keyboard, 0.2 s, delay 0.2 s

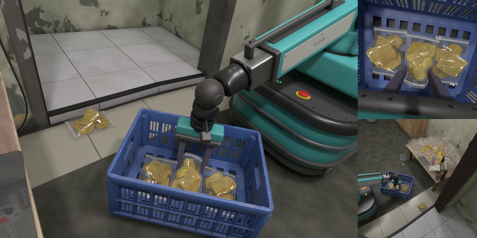R 111 564 520, -1 100 0, -99 -1 16, 62. Camera 633, 8 59 80, 99 -13 0

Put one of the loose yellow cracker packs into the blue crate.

> f9 z40
